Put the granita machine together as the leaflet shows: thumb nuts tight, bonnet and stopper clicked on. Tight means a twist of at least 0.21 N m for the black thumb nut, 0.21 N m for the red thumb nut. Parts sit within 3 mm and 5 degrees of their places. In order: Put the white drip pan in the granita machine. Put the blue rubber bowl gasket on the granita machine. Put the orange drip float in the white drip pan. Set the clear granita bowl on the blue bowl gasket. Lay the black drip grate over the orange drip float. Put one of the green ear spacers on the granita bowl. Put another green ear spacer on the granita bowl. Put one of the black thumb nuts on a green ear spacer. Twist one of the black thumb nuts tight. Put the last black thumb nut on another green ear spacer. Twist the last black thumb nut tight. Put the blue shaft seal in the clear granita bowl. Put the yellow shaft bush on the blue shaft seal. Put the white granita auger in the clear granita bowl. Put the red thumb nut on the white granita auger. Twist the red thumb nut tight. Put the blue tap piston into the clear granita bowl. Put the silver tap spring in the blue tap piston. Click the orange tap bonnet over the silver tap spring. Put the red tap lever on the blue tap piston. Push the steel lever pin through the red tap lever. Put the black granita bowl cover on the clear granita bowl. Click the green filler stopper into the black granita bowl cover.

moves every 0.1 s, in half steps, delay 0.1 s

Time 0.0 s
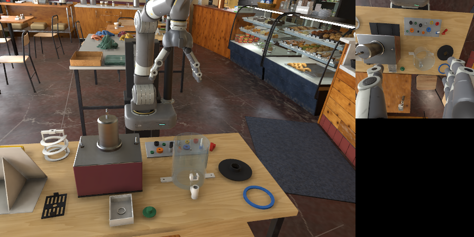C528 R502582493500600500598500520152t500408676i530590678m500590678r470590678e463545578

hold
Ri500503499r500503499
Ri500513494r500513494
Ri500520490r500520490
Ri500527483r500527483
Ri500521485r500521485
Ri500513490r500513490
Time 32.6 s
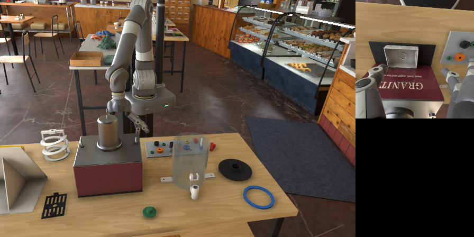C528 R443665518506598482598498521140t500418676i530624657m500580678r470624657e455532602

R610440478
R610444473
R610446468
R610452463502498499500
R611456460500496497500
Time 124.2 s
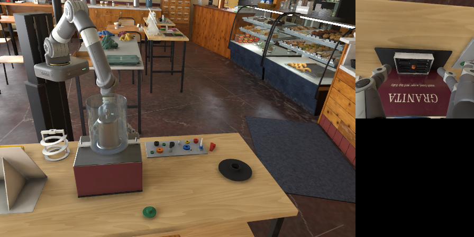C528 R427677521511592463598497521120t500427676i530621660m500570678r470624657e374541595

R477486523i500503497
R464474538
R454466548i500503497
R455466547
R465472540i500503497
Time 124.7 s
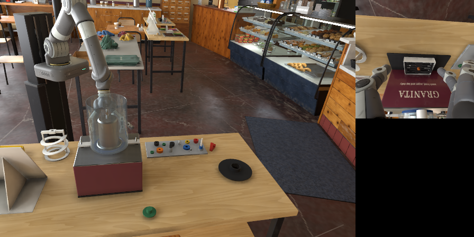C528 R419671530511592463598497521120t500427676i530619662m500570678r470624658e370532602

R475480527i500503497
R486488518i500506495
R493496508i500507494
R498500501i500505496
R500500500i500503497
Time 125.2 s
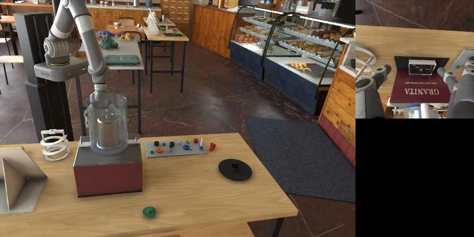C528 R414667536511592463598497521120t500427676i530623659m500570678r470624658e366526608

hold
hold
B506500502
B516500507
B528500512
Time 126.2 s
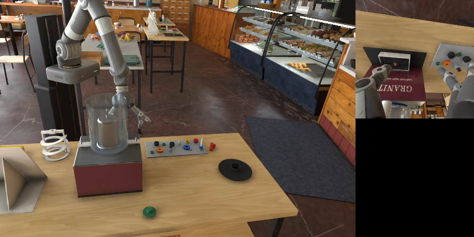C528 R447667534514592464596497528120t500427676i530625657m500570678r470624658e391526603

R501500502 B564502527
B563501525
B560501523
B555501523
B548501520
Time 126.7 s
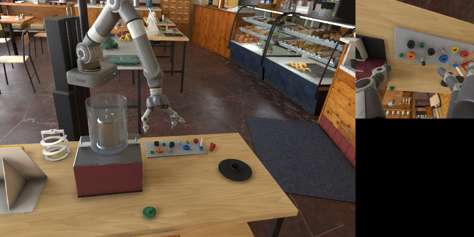C528 R491667536517592466593497538120t500427676i530625657m500570678r470624658e428526599

B540501516
R496498498 B530500512
B518500506
B507500503
hold
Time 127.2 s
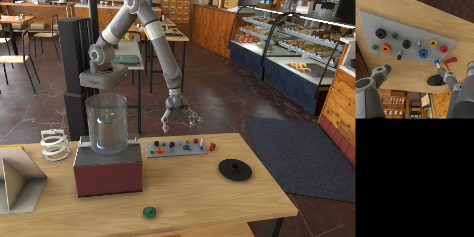C528 R512667538518592466591497542120t500427676i530625657m500570678r470624658e449526598

hold
hold
hold
hold
R497504490501510502500t500504500m500496500
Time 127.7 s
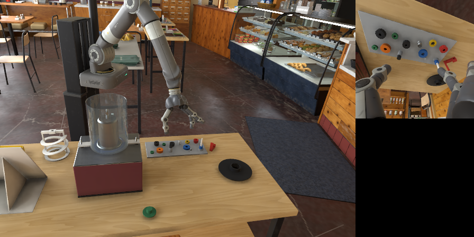C528 R511667538519592466591497542120t500427676i530625657m500570678r470624658e449526598

R493510478503522500500t500512500m500488500
R481522469506536501500m500488500
R470526465507548502500t500509500m500488500
R466528468508556504500t500505500m500488500
R465524474508560501500t500505500m500488499
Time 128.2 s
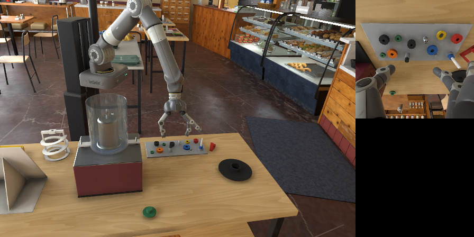C528 R506672531506594467599497510095t500438676i530625657m500556678r470624658e453530596

R462520477509562498500t500506500m500488493
R460516478509562498500t500509500m500488487
R460516478509562498500t500509500m500487484
R461516482509562498500t500510497m500489489
R457516483508560497500t500512490m500490495
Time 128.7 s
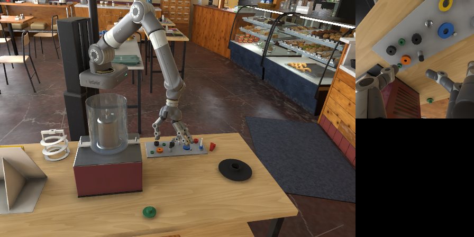C528 R495678525490597477587497451063t500448676i530625657m500534663r470624658e458537591

R454514483508560494500t500512485m500491499
R449516483508558494500t500512485m500495500
R449518483505554494500t500509491m500495500
R459524489504546495500t500507496
R466530496504534495500t500506499
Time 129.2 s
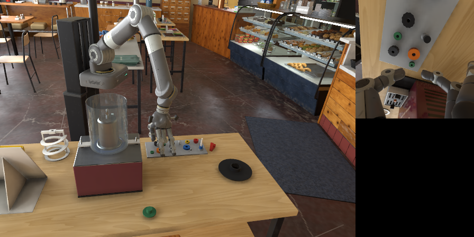C528 R481683521486598490547498412034t500467658i530625657m500524660r470624658e457540584

R480530497502518499500t500505500
R493522498500504500500t500505501
R503510500t500504500i500499501m500498499
Rt500504499i500493506m500495498r500497503
R500500500t500500499i500500501m500499500r500501499
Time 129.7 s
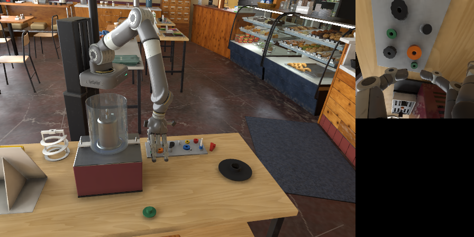C528 R478688520486599493537498407025t500474658i530624657m500522660r470624658e457544580

Rt500501501i500502498m500502501
Rt500501501
hold
hold
R498514501
R497530500
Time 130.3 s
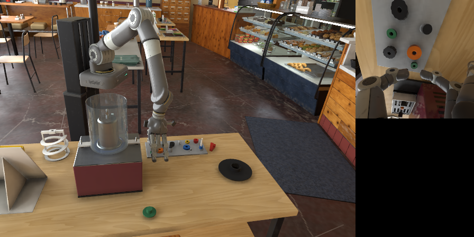C528 R478688520486599493537498407024t500475658i530625657m500522660r470625657e457544580

R499532498
R500524500
hold
R500502500
R500500500
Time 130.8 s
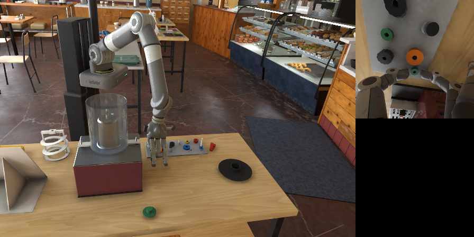C528 R478695520486599493537499407024t500475658i530625657m500522660r470625657e459548578

Rt500505500m500496500
Rm500495500
Rt500505500m500495500
Rt500504500m500495500
Rt500503500m500495500
Rt500500499m500498500
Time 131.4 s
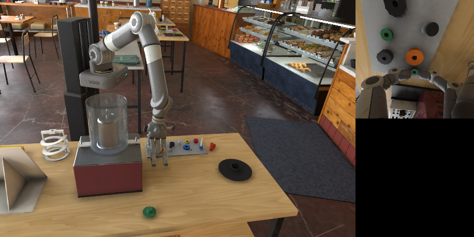C528 R478695520486599493537498407013t500481658i530625657m500517660r470625657e459548578

Ri500499501m500497498r500499501
Rt500501498i500495505m500495497r500496504
Ri500493506r500494505
Rt500504499i500493506m500495498r500493506
Ri500492506m500495498r500492506
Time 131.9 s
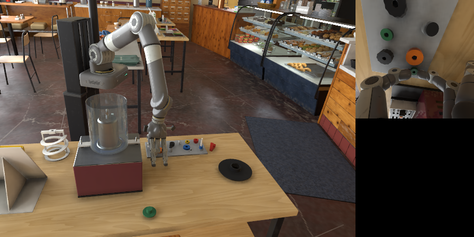C528 R478695520486599493537498407012t500480658i530621660m500515660r470621660e459548578

Rt500505498i500492506m500494497r500492506
Ri500492506m500492496r500492506
R500498500t500505497i500492505r500492505
R500484500i500493504r500493505
R498464497i500494503r500495503
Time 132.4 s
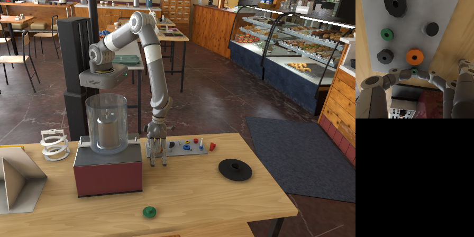C528 R478695520486599493537498407011t500481658i530609669m500515660r470610669e459548578

R491436489i500493504r500496502
R485412481i500493504r500499500
R486396465500502500500i500494503r500497501
R488390451500504500500r500496502
R494390439501508502500r500495503
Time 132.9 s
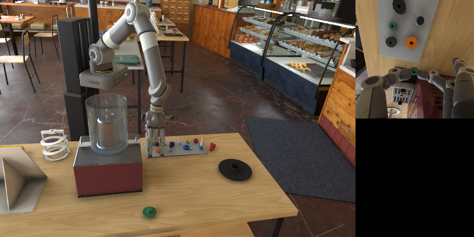C528 R475675516487599492537498407011t500481658i530598675m500515660r470603672e451536582

R497396431501512502500i500498501r500495502
R497404421501514502500
R492414415501514502500
R478436416500512500500i500499500r500498501
R464458424500510500500
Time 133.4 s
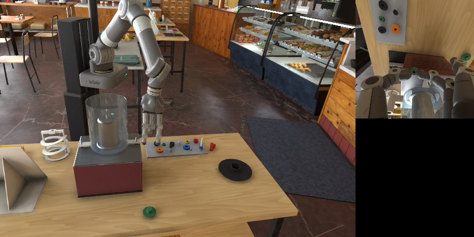C528 R473647496485599494526498404011t500481658i530595676m500515660r470597675e445533579

R454484444500508500500
R458508465500506500500
R475520484
R494522495
R501514502
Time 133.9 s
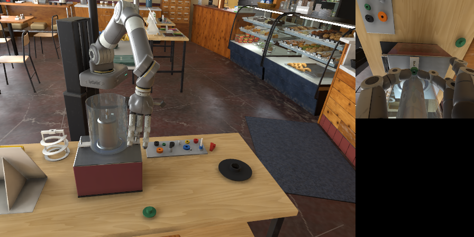C528 R464644483485599496520499402011t500481658i530595676m500515660r470595676e441537571

hold
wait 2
R500500500
hold
hold
R500506500
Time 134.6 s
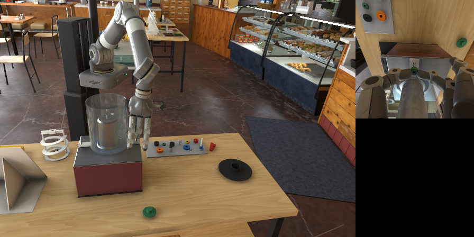C528 R464646483485599495520498402011t500481658i530595676m500515660r470595676e442537571

R500512500502500499500
R500516500
R500520500
R500522500
R500520500
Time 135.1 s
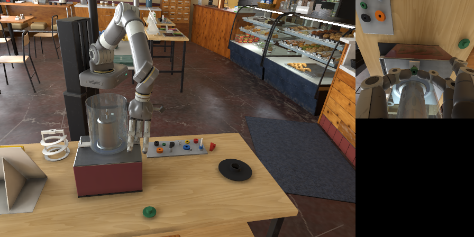C528 R464650483486599496520499402011t500481658i530595676m500515660r470595676e442539569

R500516500
R501512502
hold
hold
hold
R500500500
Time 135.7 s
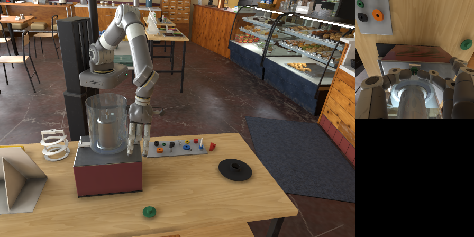C528 R464653483486599496520499402011t500481658i530595676m500515660r470595676e443540568

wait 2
Rt500503499m500496499
Rt500499500m500499500
Rt500498500m500502500
Rt500497500m500503500
Rt500494500i500505497m500507500r500505497
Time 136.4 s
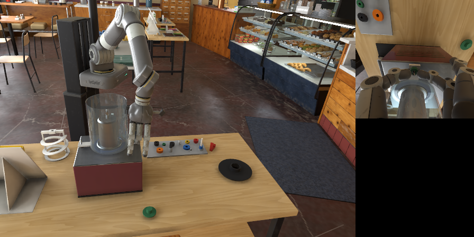C528 R464653483486599496520499402013t500480658i530595676m500516660r470595676e443540568

Rt500496500i500516491m500506500r500516491
Ri500520488r500520488
Ri500519488r500519488
Ri500515490m500501500r500514490
Rr500509493
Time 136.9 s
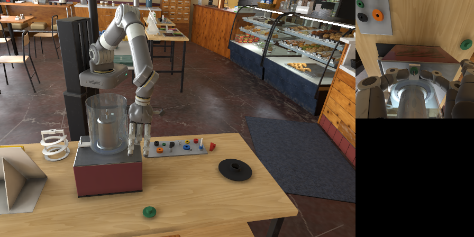C528 R464653483486599496520499402023t500475658i530617663m500522660r470617663e443540568

R500494500i500505496r500505495
R500484500i500502498r500503497
R500474500
R500464500i500501499
R500466500
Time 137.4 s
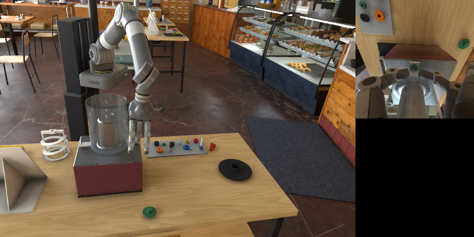C528 R464649483486599496520499402024t500475658i530624658m500522660r470624657e442539569

R500476500
R498488501
hold
R500500500
hold
hold
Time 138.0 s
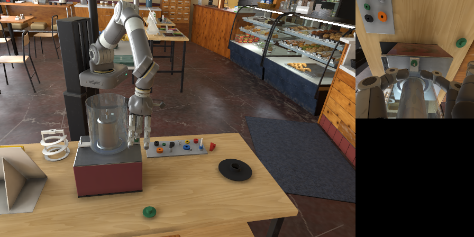C528 R464645483486599496520499402024t500475658i530625657m500522660r470624657e441537571

hold
R513500507
R526504518
R541510539
R546518560
R544528583
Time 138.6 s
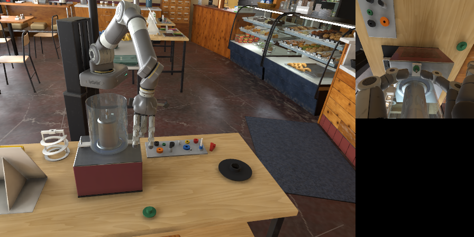C528 R469646487486599496520499402024t500475658i530625657m500522660r470624657e444536573

R537538597
R529546604
R522552604
R519556599
R518562595
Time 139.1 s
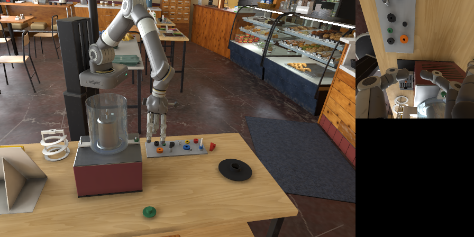C528 R479657514486599496520498402024t500475658i530625657m500522660r470624657e449531586

R523568588
R531572580498500501500
R538570562
R540564545
R534556524
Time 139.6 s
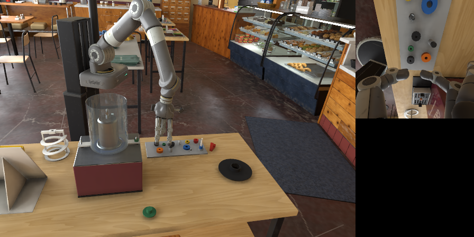C528 R487676537485599495520498402024t500475658i530625657m500522660r470624657e458535594

R524548512
R514534505
R503522500
R499510498
hold
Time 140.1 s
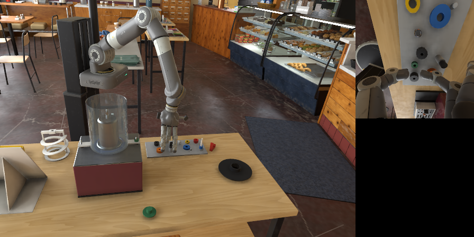C528 R492688540485599495520498402024t500475658i530625657m500522660r470624657e465543593

R500500500
hold
hold
R500516500
R499530498
R499530498
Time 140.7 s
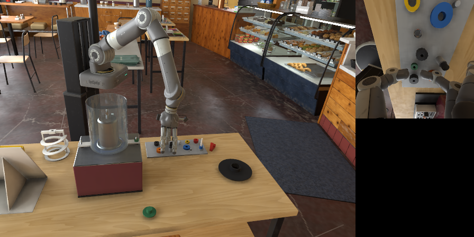C528 R492691540485599495520498402024t500475658i530625657m500522660r470624657e465544593

R500522500
R500512503
hold
R500500500
Rt500504500m500496500
Rt500505500m500495500
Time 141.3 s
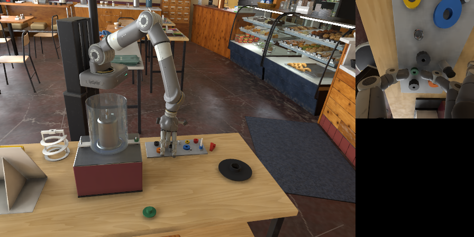C528 R492695540485599495520498402024t500475658i530625657m500522660r470624657e467548591

Rt500505500m500495500
Rt500504500m500495500
Rt500503500m500495500
Rt500503500m500495500
Rt500499499m500499499
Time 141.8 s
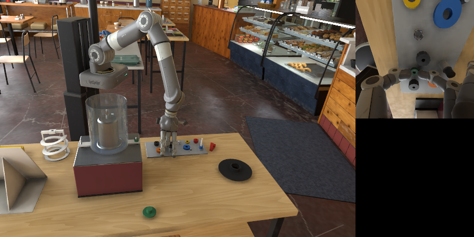C528 R492695540485599495520498402012t500481658i530625657m500516661r470624657e467548591

Rt500501498i500497502m500496497r500498502
Rt500502498i500493506m500496497r500495504
Rt500504498i500492506m500495498r500493506
Ri500492506m500494497r500492506
Rt500505498i500492506m500493497r500492506
Ri500492505m500492497r500492506
